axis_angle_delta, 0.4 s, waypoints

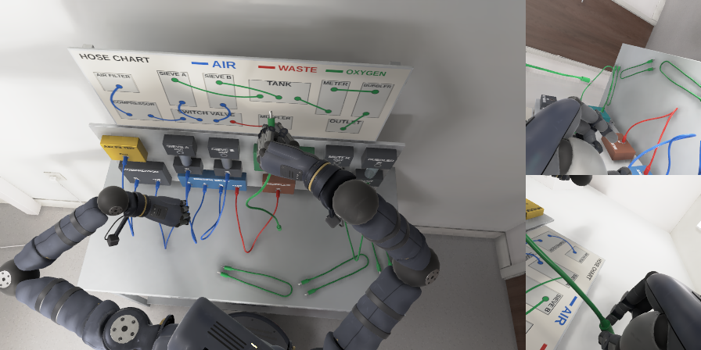R 484 -28 798, 92 34 -19, -35 94 -1, 1, tips 16 36 124, 16 59 126, 7 45 62, -10 44 55, -22 42 51. L 406 226 370, 42 -8 -90, 18 98 0, 18, tips 15 -23 125, 15 -71 125, 6 -43 74, -10 -41 66, -21 -39 60. Base. Camera 95 -91 1442, 41 9 -91, 20 -98 -1

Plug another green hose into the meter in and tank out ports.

right position: 0.0 0.0 0.0; gripper: 0.0; thumb: -0.1 1.4 -0.5; index: 0.2 -1.6 -0.6; middle: 0.0 0.0 0.1; ring: 0.0 0.0 0.0; little: 0.0 0.0 0.0
left position: 0.0 0.0 0.0; gripper: 1.8; thumb: 0.0 0.0 0.0; index: 0.0 0.0 0.0; middle: 0.0 0.0 0.0; ring: 0.0 0.0 0.0; little: 0.0 0.0 0.0
base: 0.0 0.0 0.0
